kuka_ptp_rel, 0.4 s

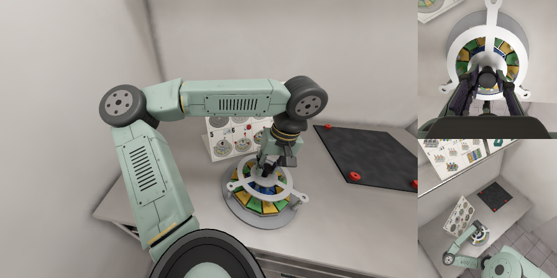R joints -35 111 67 127 59 94 90, 498 -195 131, 0 0 -100, -12 -99 0, 34. Torso joints 594. Base. Camera 239 -2 509, 73 -2 -68, -2 -100 0

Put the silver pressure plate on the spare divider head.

PTP_REL {A1 0.07, A2 -0.52, A3 1.04, A4 0.63, A5 0.99, A6 -0.67, A7 -0.18}
GRIP(0.0)
